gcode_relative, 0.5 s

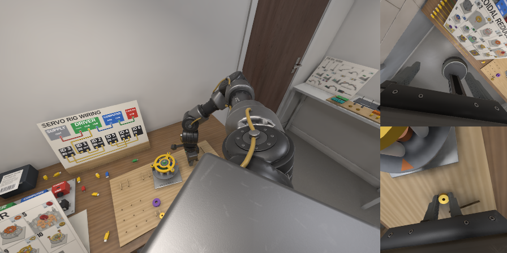R 344 -510 31, 0 0 -100, 73 -69 0, 23. L 522 359 445, 0 0 -100, 0 -100 0, 110. Base. Head -60 42. Camera 93 -73 753, 37 -64 -67, -87 -50 0

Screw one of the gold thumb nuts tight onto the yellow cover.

T1 G91 G1 X37.0 Y23.6 Z79.0 A-0.2 B0.4 C22.4 S15.2
